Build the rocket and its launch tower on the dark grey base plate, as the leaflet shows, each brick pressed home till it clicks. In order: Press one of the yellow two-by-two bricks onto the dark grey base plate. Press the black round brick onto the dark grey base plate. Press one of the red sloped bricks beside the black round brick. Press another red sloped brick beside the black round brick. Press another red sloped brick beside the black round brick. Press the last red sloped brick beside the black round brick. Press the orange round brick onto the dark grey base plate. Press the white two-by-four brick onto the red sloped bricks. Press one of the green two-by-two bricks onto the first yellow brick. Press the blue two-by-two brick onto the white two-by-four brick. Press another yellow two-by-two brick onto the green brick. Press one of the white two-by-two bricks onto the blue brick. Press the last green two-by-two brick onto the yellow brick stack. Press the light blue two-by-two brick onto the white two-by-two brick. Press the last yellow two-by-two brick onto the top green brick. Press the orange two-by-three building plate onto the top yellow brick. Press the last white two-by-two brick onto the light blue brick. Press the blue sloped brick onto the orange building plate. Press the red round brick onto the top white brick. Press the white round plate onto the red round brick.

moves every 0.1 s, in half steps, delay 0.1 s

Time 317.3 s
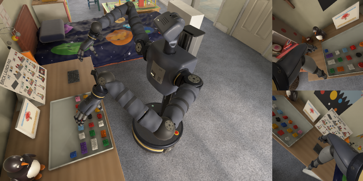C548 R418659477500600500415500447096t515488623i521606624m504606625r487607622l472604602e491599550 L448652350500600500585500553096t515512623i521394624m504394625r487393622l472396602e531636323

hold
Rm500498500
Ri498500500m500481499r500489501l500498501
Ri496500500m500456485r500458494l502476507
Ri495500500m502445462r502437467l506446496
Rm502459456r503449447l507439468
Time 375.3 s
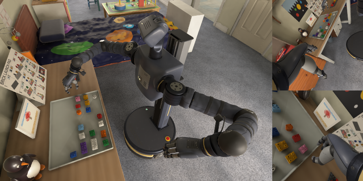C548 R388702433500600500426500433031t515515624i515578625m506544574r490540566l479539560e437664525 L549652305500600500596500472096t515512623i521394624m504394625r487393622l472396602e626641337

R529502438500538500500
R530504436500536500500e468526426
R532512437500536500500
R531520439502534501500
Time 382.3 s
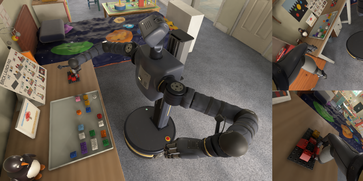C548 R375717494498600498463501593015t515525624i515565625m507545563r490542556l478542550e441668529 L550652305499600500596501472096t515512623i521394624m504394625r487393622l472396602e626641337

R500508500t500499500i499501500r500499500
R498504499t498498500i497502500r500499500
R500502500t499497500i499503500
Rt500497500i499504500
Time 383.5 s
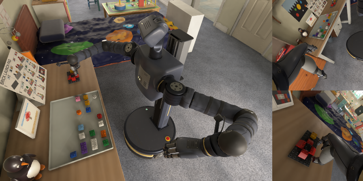C548 R375707492500600498456501590031t515515624i515579625m506544573r490541563l479539559e441666529 L549652305500600500596500472096t515512623i521394624m504394625r487393622l472396602e626641337

R512478458500462500500r500500502
R513486456500462500500r500500502
R513490456500462500500
R515494456500462500500
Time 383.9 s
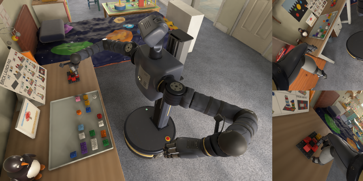C548 R378702483500600498433501574031t515515624i515579625m506544574r490540565l479539560e442663531 L549652305500600500596500472096t515512623i521394624m504394625r487393622l472396602e626641337

R515498456500462500500e503492505
R512500458500464500500e501490504
R512498458500464500500
R511500460500462500500
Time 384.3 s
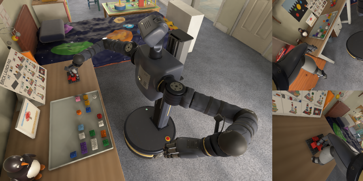C548 R381702474500600499415501552031t515515624i515579625m506544574r490540566l479539560e442662532 L549652305500600500596500472096t515512623i521394624m504394625r487393622l472396602e626641337

R511500460498462499500
R513500462498462499500
R513500462500462500500
R511500461500462500500
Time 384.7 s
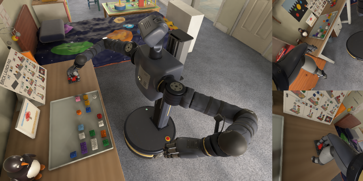C548 R384702465501600499403501526031t515515624i515579625m506544574r490540566l479539560e442662532 L549652305500600500596500472096t515512623i521394624m504394625r487393622l472396602e626641337

R511500461500462500500
R511500461500464500500
R513500462500464500500
R510500463500462500500
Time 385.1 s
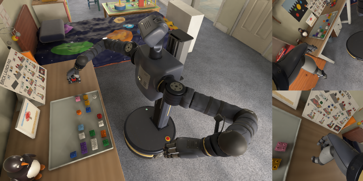C548 R386702457501600500400501498031t515515624i515579625m506544574r490540566l479539560e442662532 L549652305500600500596500472096t515512623i521394624m504394625r487393622l472396602e626641337

R510500463498462499500
R510500463498462499500
R513500462500462500500
R513500462500462500500
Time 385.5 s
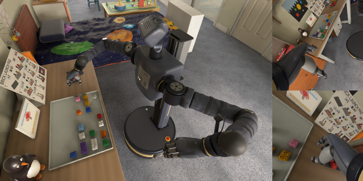C548 R389702449501600500405501470031t515515624i515579625m506544574r490540566l479539560e442662531 L549652305500600500596500472096t515512623i521394624m504394625r487393622l472396602e626641337

R511500461499464502500
R510500463497464501500
R510500463498462499500
R510498463500462500500
